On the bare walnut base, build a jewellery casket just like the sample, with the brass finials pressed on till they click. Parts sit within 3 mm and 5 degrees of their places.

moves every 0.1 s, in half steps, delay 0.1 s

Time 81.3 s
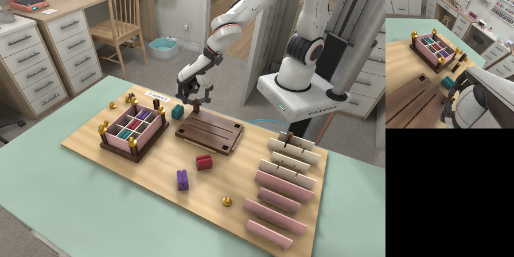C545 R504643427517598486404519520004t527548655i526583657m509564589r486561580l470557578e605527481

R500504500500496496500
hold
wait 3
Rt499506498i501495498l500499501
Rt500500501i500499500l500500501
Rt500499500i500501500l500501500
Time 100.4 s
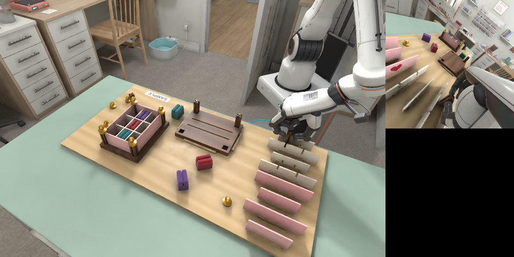C545 R582645386500600500407500536007t525546655i525586656m509562605r486557594l470555584e620528468

Rt500503500i501495500
Rt500503500
Rt500501499i500499499
Rt501505497i501495497m500500497r500501497l501501498
Rt501509496i501491495m500499495r500500496l501501496
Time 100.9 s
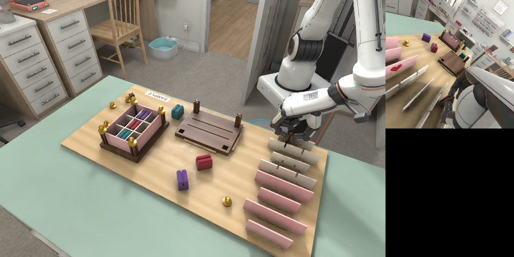C545 R582645386500600500407500536004t525547655i526583657m509562605r486557594l470555584e620528468

Rt501510496i502490495r500500496
Rt501510496i502490495m500500495r500500496l501501496
Rm500500495r500500496l501501497
Rt501510496r500500496l501501497
Ri501489495m500500496r499501496l500501497
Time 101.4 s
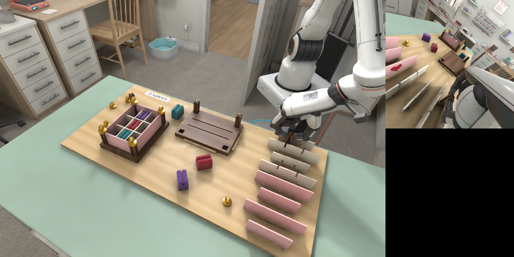C545 R582645386500600500407500536002t525549654i526582656m509562597r486557587l470557578e620528468

R499496502m500500496r499501496l500500497
R499482502m500500496r500501496l500501497
R499464502m500501496r500501496l500501497
R493446500498500499500
R481436501
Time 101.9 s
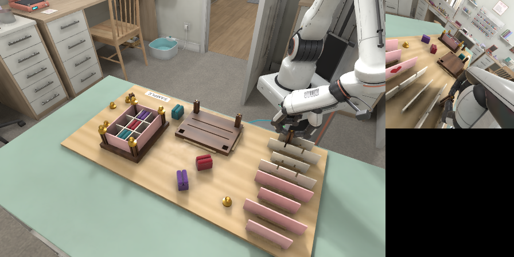C545 R581640386500600500407500536002t525549654i526582656m509562591r486558581l469559574e620527471

R453442498496502500500m500502499r499502499l500501499
R426456496492506498500
R407474497490506497500
R403488497489506496500r500502499
R401500496488506497500
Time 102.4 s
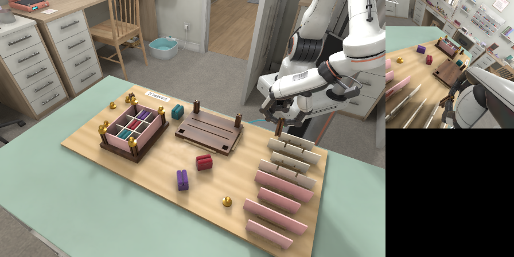C545 R564628385503600494408505539003t525549654i526582656m509564589r486560580l469560572e617527475

R401508496488508500500
R405514496488508500500
R410518496488506500500
R420522498488506500500
R432524498491506499500
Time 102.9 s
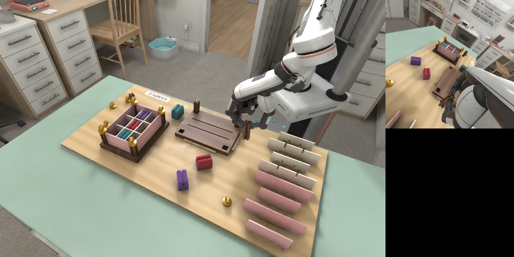C545 R539632383505599484411512543003t525549654i526582656m509564589r486561579l469560572e610528469

R447524500493504500500
R461526500495504501500
R478522501
R490520501
hold
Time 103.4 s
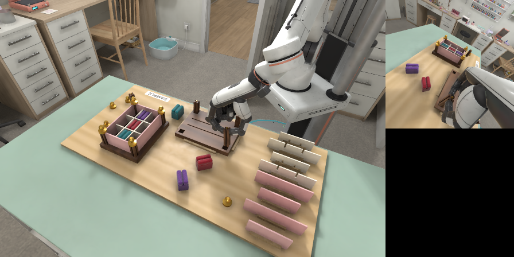C545 R528638382506598479412515546003t525549654i526582656m509564589r486561579l469560572e606530465

R501504503499500502500
hold
hold
Rl501499503
hold
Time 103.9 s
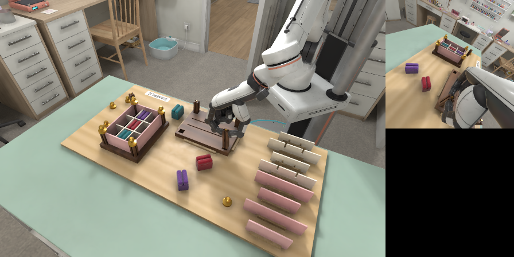C545 R527639382505598479412514546003t525549654i526582656m509564589r486561580l469559573e606530465

hold
Rl501499503
hold
hold
Rl502499502
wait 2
R502500501502500501500
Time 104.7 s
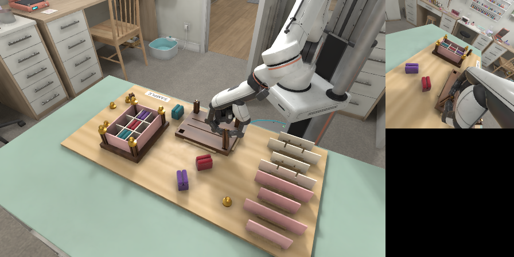C545 R527639382505598479412514546003t525549654i526582656m509564589r486561580l470557577e606530465

R502502501506500501500
R501504503
R498504503
R498502508
R499502506502500501500
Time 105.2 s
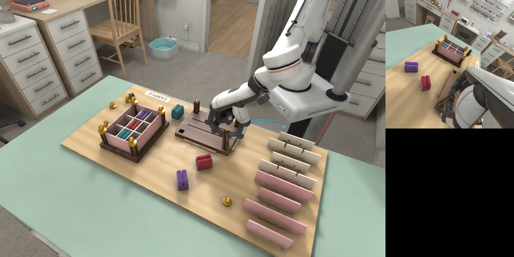C545 R527641383504598482412512546003t525549654i526582656m509564589r486561580l470557577e605531464

R501502498513500505500
R504504489523500509500
R506508485526500508500
R505510487521500508500
R505510491515500506500
